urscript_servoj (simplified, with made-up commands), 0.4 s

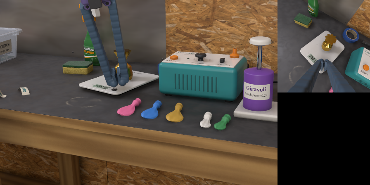R joints 37 36 134 117 17 2, 580 -286 57, 39 2 -92, 38 -91 14, 0. Torso joints 217. Camera -582 -894 442, 86 40 -32, 41 -91 -4
servoj([0.6512, 0.6223, 2.3435, 2.0491, 0.2932, 0.0389])
rq_move(255)
set_torso([0.217])

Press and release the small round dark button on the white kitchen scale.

servoj([0.6514, 0.6402, 2.3438, 2.1035, 0.3020, -0.0183])
